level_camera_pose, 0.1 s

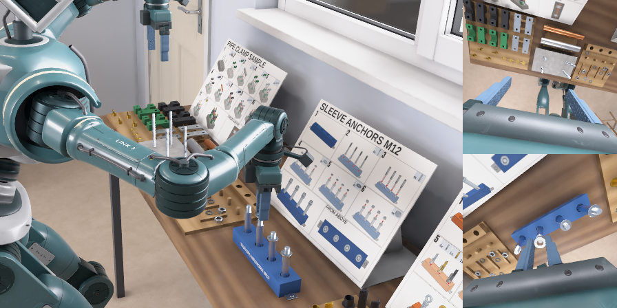R 91 667 1140, -1 100 -1, 14 -1 -99, 22. L -188 459 1645, 0 100 0, 40 0 -92, 110. Base. Camera 1547, 1 42 91, 100 -4 0
R523667535499600499514499401022 L453615661500600500540500408110 B500500500

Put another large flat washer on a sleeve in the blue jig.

R523668535499600499514499401000
